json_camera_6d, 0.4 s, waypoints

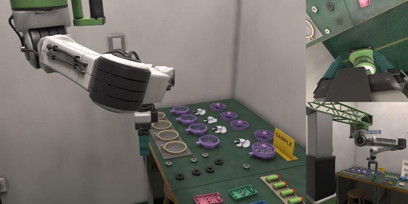R -27 133 936, 4 93 38, 2 38 -93, 94. Base. Camera 672, -4 -93 -38
{"arm": {"position": [-0.027, 0.133, 0.936], "rotation": [0.999, -0.047, 0.002, 0.019, 0.377, -0.926], "gripper": 0.094}, "base": [0.000, 0.000, 0.000]}

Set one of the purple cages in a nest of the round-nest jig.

{"arm": {"position": [-0.027, 0.133, 0.936], "rotation": [0.999, -0.047, 0.002, 0.019, 0.376, -0.926], "gripper": 0.094}, "base": [0.069, 0.057, 0.058]}
